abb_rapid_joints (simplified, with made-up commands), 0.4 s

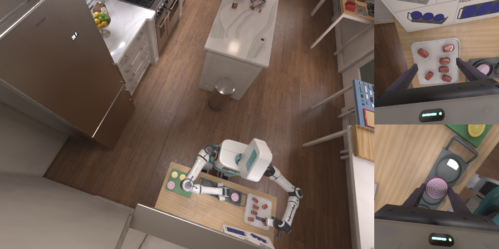R joints 94 21 -100 123 -92 81 -8, 306 -43 178, 0 -1 -100, -94 -33 1, 74. L joints 43 67 -32 108 78 -107 31, 410 398 212, 0 0 -100, 3 -100 0, 128. Torso joints 375. Base. Camera 397 -417 1704, -38 -4 -92, -28 96 8
T_ROB_R: MoveAbsJ [93.7,21.0,-100.3,122.7,-91.7,81.0,-7.9], v10, fine, tool0;
T_ROB_R: g_MoveTo 74.1;
T_ROB_L: MoveAbsJ [42.5,67.3,-31.7,107.5,77.6,-107.1,31.0], v10, fine, tool0;
T_ROB_L: g_MoveTo 128.0;
Set_torso [375.5];
Set_base [0.0,0.0,0.0];

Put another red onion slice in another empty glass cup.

T_ROB_R: MoveAbsJ [92.6,8.2,-98.4,115.0,-90.9,81.6,-2.7], v200, fine, tool0;
T_ROB_R: g_MoveTo 72.3;
T_ROB_L: MoveAbsJ [42.6,67.3,-31.6,107.5,77.7,-107.2,31.0], v10, fine, tool0;
